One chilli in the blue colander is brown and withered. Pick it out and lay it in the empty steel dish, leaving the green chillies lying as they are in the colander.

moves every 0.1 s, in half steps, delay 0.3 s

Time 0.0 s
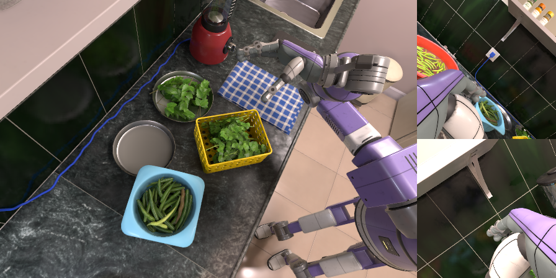C565 R536603333415538463458495591096t515488623i521606624m504606625r487607622e605650365 L571633202490524597599497511096t515512623i521394624m504394625r487393622e651676142

hold
Rm500498500
Ri498500500m500481499r500489501
Ri496500500m500456485r500458494
Ri495500500m502445462r502437467
Rm502460457r503451448
Ri498500500m502484470r502479458
Rm501496488r501497480
Rm500499494r500499493
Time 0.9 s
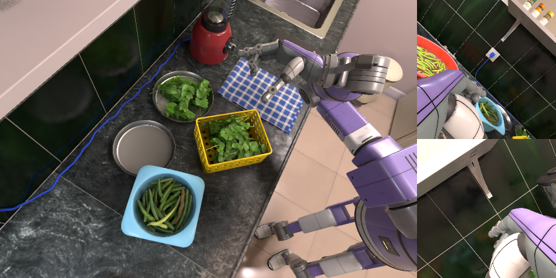C565 R536603333415538463458495591073t515488623i516604624m505547590r489543590e605650365 L571633202490524597599497511096t515512623i521394624m504394625r487393622e651676142

Ri500499500m500500495r500500495
R495510496501496496500t500506501i500494501
R487524490503488493500t500511501i500489501
R478538485505480487500t500512501i500486501
R471550480507476483500t500513500i500486500
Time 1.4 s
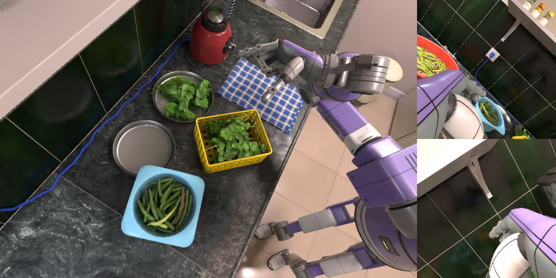C565 R536604333416539462457495590069t515489623i515603624m506544574r490540567e605650365 L572633202490524597599497511096t515512623i521394624m504394625r487393622e651676142

R468556479509474482500t500512500i500487500
R468558477509472482500t500513500i500487500
R468558477507470481500t500513500i500488500
R466558476507470481500t500511500i500488500
R465560475507472481500t500509500i500488500
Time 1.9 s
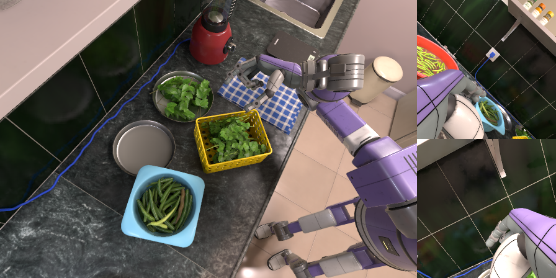C565 R529617327433553449438497579037t515510624i515581625m506544574r490540566e606655364 L571633202490524597599497511096t515512623i521394624m504394625r487393622e651676142

R467560474509472482500t500509500i500496500
R467558474509472482500t500509500i500495500
R465558475508470480500t500503499i500495499r500500499
R465560475508472480500t501511497i502484496m500500498r500500497
R465560474509472482500t499500500i499500500m500500501r500501500
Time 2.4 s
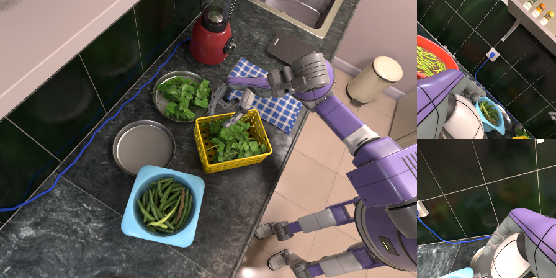C565 R521633320458567439420505560015t515525624i516567625m506544574r490540566e606655364 L572633202490524597599497511096t515512623i521394624m504394625r487393622e651676142

R466560472509470482500t500507499i500496499m500500499r500501500
R465560474507470481500t499497502i498507502m500500501r500500502
R465560474507472481500t500498501
R465560474507472481500t500497501i499505501
R465560474509472482500
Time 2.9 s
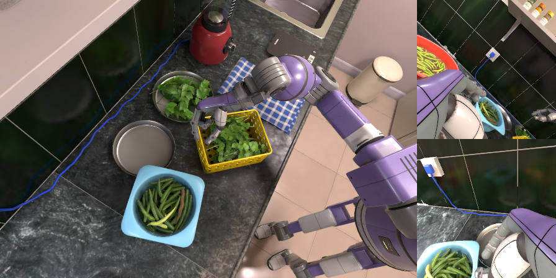C565 R513650313489577437408517537004t515532623i516560624m506544573r490541565e602643364 L572633202490524597599497511096t515512623i521394624m504394625r487393622e651676142

R467558474509474482500e450412459
R469552475508476484500
R474542479505480487500
R484526487503488493500
R494510493
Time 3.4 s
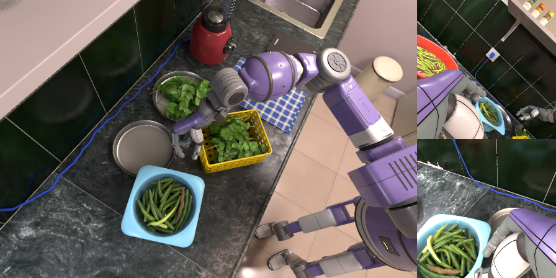C565 R506665307517581444406531515010t515529624i515564625m506544574r490540566e591620356 L571633202490524597599497511096t515512623i521394624m504394625r487393622e651676142

R499500497
hold
Rt500501500
R501506486502500507500i500499500
R506514464502498516500
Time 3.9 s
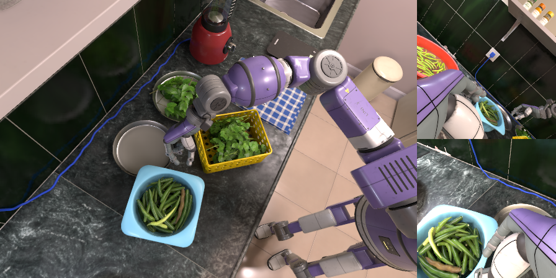C565 R504669305523581446406534511010t515529624i515564625m506544574r490540566e587618352 L572633202490524597599497511096t515512623i521394624m504394625r487393622e651676142

R509524443504496523500
R512532432504496527500
R511536429503496531500i500501500
R509540433503496531500
R509542443503496525500
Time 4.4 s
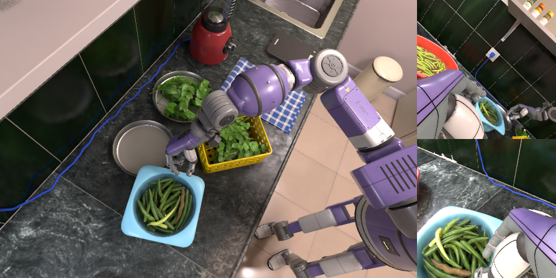C565 R505674295512585449402519509008t515530624i515563625m506544574r490540566e589619354 L572633202490524597599497511096t515512623i521394624m504394625r487393622e651676142

R508538458500498515500
R502524477499500508500
R501512492
hold
hold
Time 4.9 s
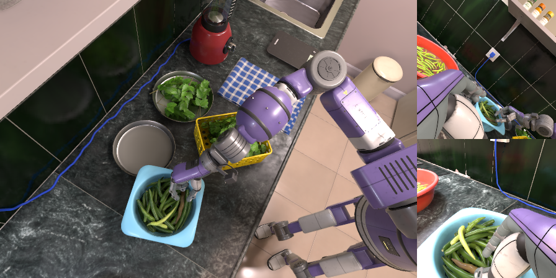C565 R506683282497587450400500507009t515530624i515564625m506544574r490540566e586618351 L571633202490524597599497511096t515512623i521394624m504394625r487393622e651676142

hold
R500506500
R500512500501502498500
R500514500501504498500
R498514499
R500514500
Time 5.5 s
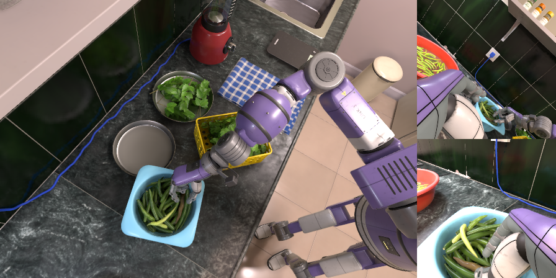C565 R506685281496587450400500508009t515530624i515564625m506544574r490540566e585618351 L572633202490524597599497511096t515512623i521394624m504394625r487393622e651676142

R500510500
R500510500
R500510500
R499508502
R499508502
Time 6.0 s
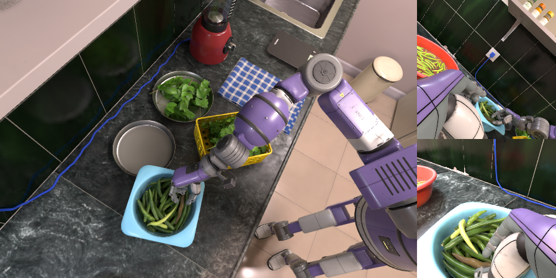C565 R506688281496587450400500509009t515530624i515564625m506544574r490540566e584619350 L572633202490524597599497511096t515512623i521394624m504394625r487393622e651676142

hold
hold
Rt498500500
Ri499500501
Rt499503500i500499501
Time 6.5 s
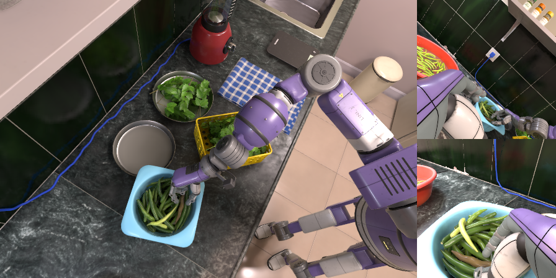C565 R506688281496587450400500509008t516530624i515564625m506544574r490540566e584619350 L572633202490524597599497511096t515512623i521394624m504394625r487393622e651676142

Rt499505500i500495500
R500506500i501493500
R500508500t499506500i500498500
R499510502t499506500
Rt499506499
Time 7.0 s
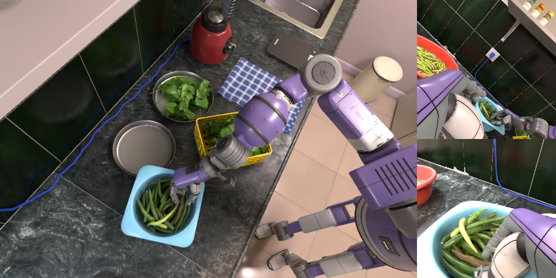C565 R506688281496587450400500509005t516532625i516560626m506544574r490540566e584619350 L572633202490524597599497511096t515512623i521394624m504394625r487393622e651676142

Rt499508499
Rt499508499
Rt499503499i500497499
Rt499508497i501492498m500500499r500500499
Rt500513495i502487496m500500497r500500497
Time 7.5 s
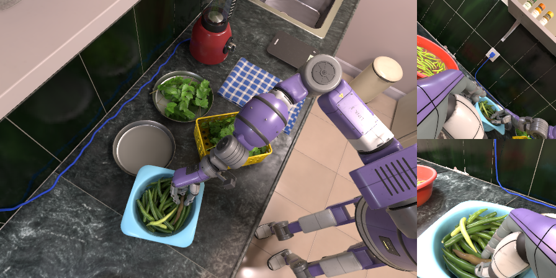C565 R506688281496586450400500509001t516536626i516560626m506544574r490540566e584619350 L572633202490524597599497511096t515512623i521394624m504394625r487393622e651676142

Rt500517494i503485495
Rt500515495i502488496m500500497r500500497
R499504502t499513496i501490497m500500497r500500497
R499502502t499512496i500492497m500500497
R499498502t499510497i501493498m500500497r500500497
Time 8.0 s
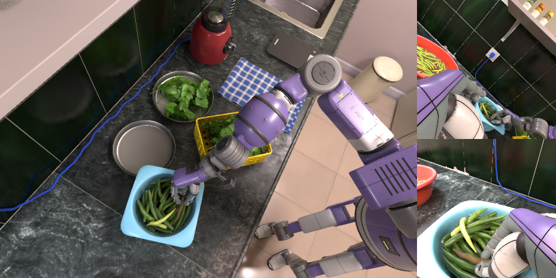C565 R506689281496586450400500509000t517536625i517557625m506544571r490540563e584619350 L572633202490524597599497511096t515512623i521394624m504394625r487393622e651676142

R499494502i501494498m500500497
R499488502t500509497m500500497r500501497
R500482500t500506498i500496499m500500497
R501472498m500500499r500501500
R501464498m500500501
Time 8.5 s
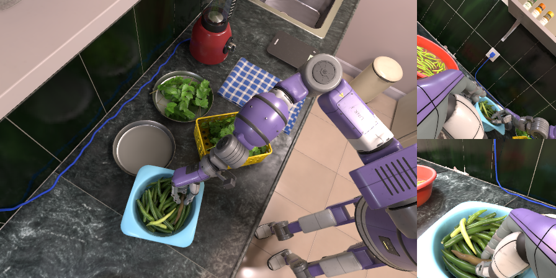C565 R506687281496587450400500509000t515537625i516558626m506544566r490541559e585619350 L571633202490524597599497511096t515512623i521394624m504394625r487393622e651676142

R500462500i501495498m500500502r500500502
R500464500
R500478500
hold
hold
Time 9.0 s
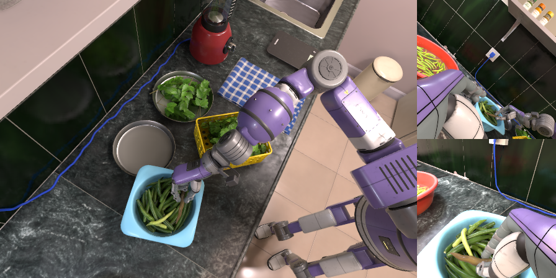C565 R506678281496587450400500509000t515537624i516559626m507544567r490541560e587616351 L572633202490524597599497511096t515512623i521394624m504394625r487393622e651676142

hold
R489490517498508499500t502505499m500500501
R478480534496518499500
R467476552496524499500
R461480562494528500500
R454484574494534500500
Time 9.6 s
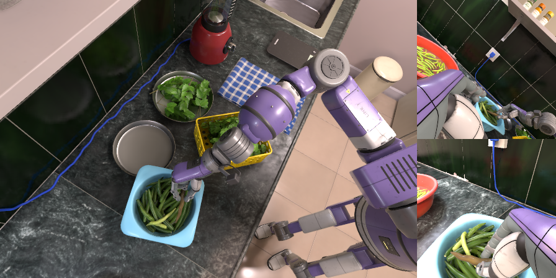C565 R504676284494586450401501513000t516537625i516559626m507544568r490541560e588616352 L571633202490524597599497511096t515512623i521394624m504394625r487393622e651676142

R450490579494536498500
R449494581494536498500
R450498577494536500500
R449500581494538500500
R450504579493536497500
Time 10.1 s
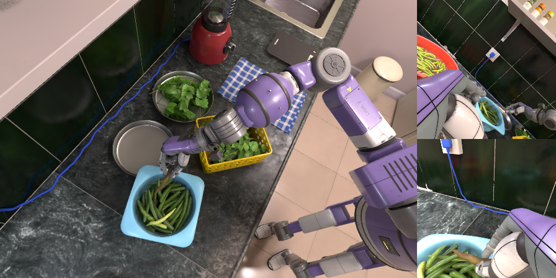C565 R492672302481584449408504540000t517537625i516559625m507544568r490541560e589617353 L572633202490524597599497511096t515512623i521394624m504394625r487393622e651676142

R450516577494536498500
R453532572494536500500
R460554559494538500500
R470572544494536500500
R483584526496524499500
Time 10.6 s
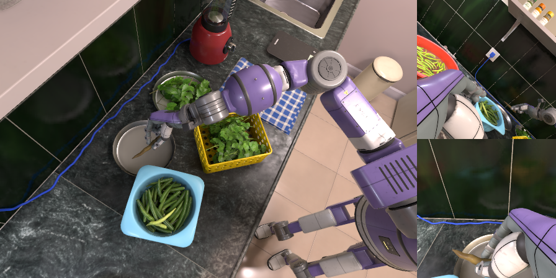C565 R479674323466581452427509567000t517537625i516559625m507544568r490541560e584617349 L572633202490524597599497511096t515512623i521394624m504394625r487393622e651676142

R494586510498512499500t500506498i501493498m500500499
R499578504i501494498
R500568500t500505499i500495499
R499546497
R500530500m500500501
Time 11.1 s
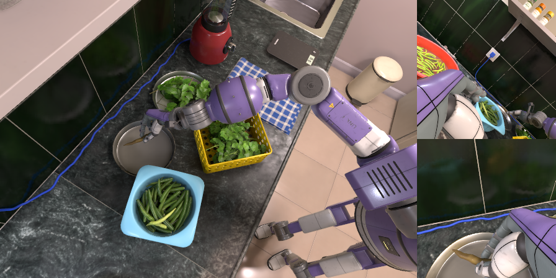C565 R473694332457579457443513581000t517537625i516559625m507544567r490541560e575623341 L572633202490524597599497511096t515512623i521394624m504394625r487393622e651676142

R500514500
Rt499505499i501495499
hold
hold
hold
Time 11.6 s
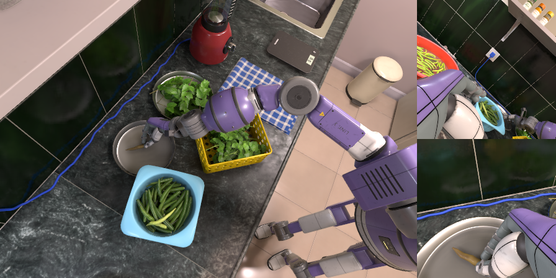C565 R473702331456579457443512581000t517539625i516557625m507544568r490541560e573626339 L572633202490524597599497511096t515512623i521394624m504394625r487393622e651676142

R500500500500500500500t498503498
hold
Rt498504499i500497499
Rm500500499
R500500500
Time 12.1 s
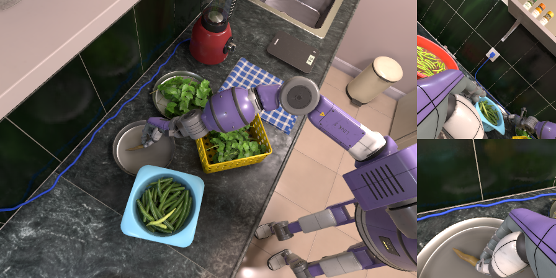C565 R473702331456579457443512581000t517541624i517554625m507544568r490541560e573626340 L572633202490524597599497511096t515512623i521394624m504394625r487393622e651676142

hold
hold
Ri500496499
hold
Rt499501499i500499499m500500501
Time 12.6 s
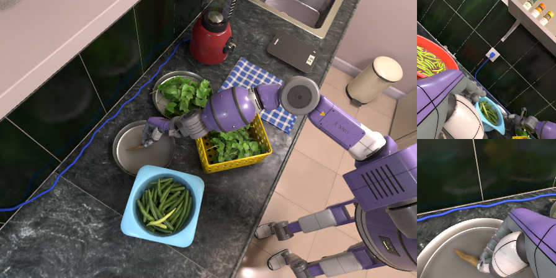C565 R473702331456579457443512581000t516542624i516554625m507544567r490541560e574626340 L572633202490524597599497511096t515512623i521394624m504394625r487393622e651676142

Rt499491500i499508500m500500502r500499503
Rt499483501i499517501r500499505
Rt499480501i499518501m500498505r500499505
Rm500499505
hold
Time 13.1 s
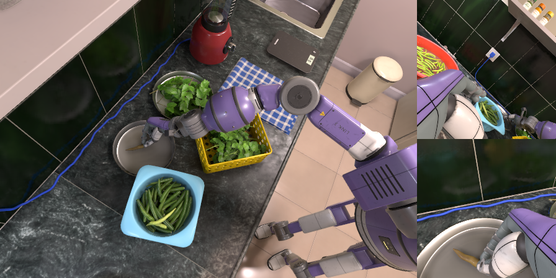C565 R473702331456579457443512581000t516537624i516558625m507544569r490541562e573626340 L572633202490524597599497511096t515512623i521394624m504394625r487393622e651676142

Rr500500501
hold
hold
hold
R500502500
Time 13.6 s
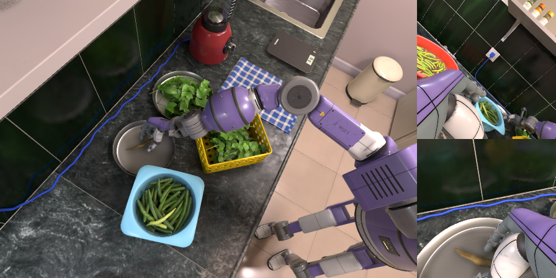C565 R473702331456579457443512581022t515520625i515573625m507543574r490540566e573626340 L571633202490524597599497511096t515512623i521394624m504394625r487393622e651676142

R502504501
hold
hold
R500490500
R500474500
